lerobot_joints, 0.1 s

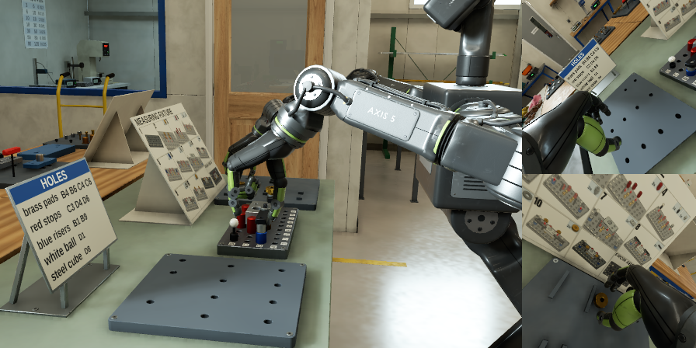R joints 107 56 -121 91 70 -46 52, 586 -342 40, 0 0 -100, 99 -11 0, 46, tips 15 16 124, 24 77 125, 6 77 126, -10 40 66, -21 39 59. L joints 83 89 -66 117 85 -70 20, 423 385 156, 0 0 -100, -99 17 0, 28, tips 15 -17 124, 15 -77 125, 6 -43 75, -10 -40 66, -22 -39 60. Torso joints 408. Base. Camera 296 1172 399, 14 -96 -22, -99 -15 2
{"right_j1.pos": 107.3, "right_j2.pos": 56.1, "right_j3.pos": -121.1, "right_j4.pos": 90.7, "right_j5.pos": 69.7, "right_j6.pos": -46.2, "right_j7.pos": 52.4, "right_grip.pos": 48, "right_thumb_x.pos": 14.8, "right_thumb_y.pos": 16.2, "right_thumb_z.pos": 124.2, "right_index_x.pos": 23.9, "right_index_y.pos": 77.3, "right_index_z.pos": 124.9, "right_middle_x.pos": 5.9, "right_middle_y.pos": 77.4, "right_middle_z.pos": 125.7, "right_ring_x.pos": -9.8, "right_ring_y.pos": 40.2, "right_ring_z.pos": 65.6, "right_little_x.pos": -21.1, "right_little_y.pos": 38.7, "right_little_z.pos": 59.1, "left_j1.pos": 83.0, "left_j2.pos": 89.1, "left_j3.pos": -66.0, "left_j4.pos": 117.1, "left_j5.pos": 85.5, "left_j6.pos": -70.0, "left_j7.pos": 19.6, "left_grip.pos": 29, "left_thumb_x.pos": 15.1, "left_thumb_y.pos": -17.0, "left_thumb_z.pos": 124.4, "left_index_x.pos": 15.4, "left_index_y.pos": -76.9, "left_index_z.pos": 125.2, "left_middle_x.pos": 6.2, "left_middle_y.pos": -43.4, "left_middle_z.pos": 74.5, "left_ring_x.pos": -9.6, "left_ring_y.pos": -40.3, "left_ring_z.pos": 65.7, "left_little_x.pos": -21.6, "left_little_y.pos": -39.3, "left_little_z.pos": 59.5, "t1.pos": 408.1, "forward.pos": 0.0, "left.pos": 0.0, "turn_left.pos": 0.0}

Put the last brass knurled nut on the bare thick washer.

{"right_j1.pos": 106.7, "right_j2.pos": 55.8, "right_j3.pos": -121.1, "right_j4.pos": 90.4, "right_j5.pos": 69.3, "right_j6.pos": -45.8, "right_j7.pos": 52.8, "right_grip.pos": 41, "right_thumb_x.pos": 14.8, "right_thumb_y.pos": 21.2, "right_thumb_z.pos": 124.2, "right_index_x.pos": 23.9, "right_index_y.pos": 73.3, "right_index_z.pos": 124.9, "right_middle_x.pos": 5.9, "right_middle_y.pos": 71.4, "right_middle_z.pos": 124.7, "right_ring_x.pos": -9.9, "right_ring_y.pos": 40.4, "right_ring_z.pos": 65.3, "right_little_x.pos": -20.7, "right_little_y.pos": 38.9, "right_little_z.pos": 58.3, "left_j1.pos": 83.0, "left_j2.pos": 89.1, "left_j3.pos": -66.1, "left_j4.pos": 117.1, "left_j5.pos": 85.5, "left_j6.pos": -70.0, "left_j7.pos": 19.6, "left_grip.pos": 29, "left_thumb_x.pos": 15.1, "left_thumb_y.pos": -16.6, "left_thumb_z.pos": 124.3, "left_index_x.pos": 15.5, "left_index_y.pos": -77.8, "left_index_z.pos": 124.8, "left_middle_x.pos": 6.2, "left_middle_y.pos": -43.4, "left_middle_z.pos": 74.6, "left_ring_x.pos": -9.7, "left_ring_y.pos": -40.2, "left_ring_z.pos": 65.7, "left_little_x.pos": -21.4, "left_little_y.pos": -39.4, "left_little_z.pos": 59.5, "t1.pos": 408.1, "forward.pos": 0.0, "left.pos": -0.1, "turn_left.pos": 0.0}
